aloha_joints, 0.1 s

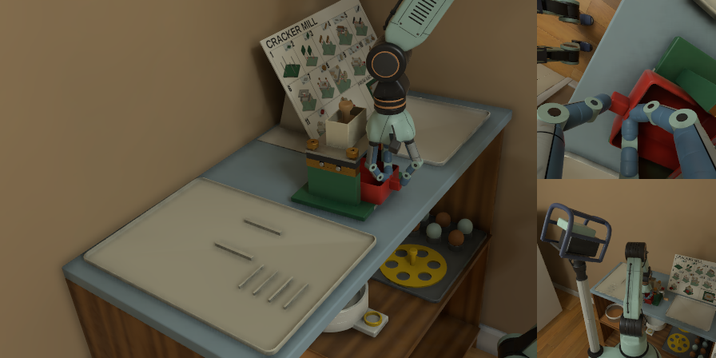R joints 5 18 123 1 33 14, 378 -35 60, -3 0 -100, 94 -34 -3, 16, tips 0 -27 147, 8 8 142, -6 8 143. Torso joints 279. Base. Camera 300 1038 713, 26 -82 -52, -97 -25 -9
[0.089, 0.315, 2.139, 0.023, 0.580, 0.244, 0.11, 0.000, -0.027, 0.147, 0.008, 0.008, 0.142, -0.006, 0.008, 0.143, 0.279, 0.000, 0.000, 0.000]

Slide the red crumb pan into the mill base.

[0.085, 0.318, 2.137, 0.023, 0.579, 0.248, 0.01, 0.000, -0.021, 0.144, 0.007, 0.005, 0.141, -0.005, 0.005, 0.142, 0.279, 0.000, 0.000, 0.000]
